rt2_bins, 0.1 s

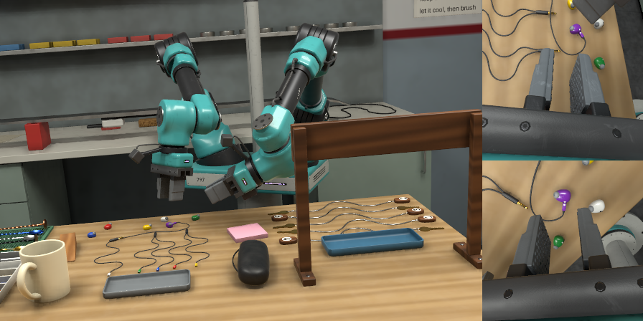R 756 82 80, 20 -6 -98, -28 -96 1, 30. L 752 198 90, 31 -84 -43, -94 -35 0, 20. Camera 1865 781 466, -89 -40 -23, -40 91 -7

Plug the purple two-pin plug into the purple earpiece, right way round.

0 127 129 131 128 128 128 174 128 128 128 128 128 128 201
